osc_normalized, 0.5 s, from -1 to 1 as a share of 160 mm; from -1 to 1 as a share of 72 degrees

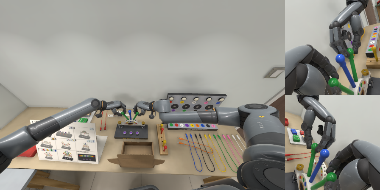R 551 -50 231, 8 36 -93, 76 58 29, 12, tips 16 32 123, 25 62 124, 6 60 124, -13 41 61. L 572 57 231, -7 -36 -93, -49 82 -29, 12, tips 16 -31 123, 25 -61 125, 6 -60 124, -13 -41 61. Base. Camera 132 -14 783, 73 -13 -67, -17 -99 0

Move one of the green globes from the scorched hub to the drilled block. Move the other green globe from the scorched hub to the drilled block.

[-0.022, -0.099, 0.202, -0.003, 0.000, 0.003, 1.00, -0.003, -0.023, 0.016, 0.000, 0.009, 0.006, 0.000, 0.013, 0.009, 0.000, 0.006, -0.022, -0.114, -0.012, 0.255, 0.023, -0.008, -0.032, 1.00, -0.008, 0.039, 0.022, 0.000, -0.021, 0.011, 0.000, -0.018, 0.015, 0.000, -0.007, -0.016, 0.000, 0.000, 0.000]
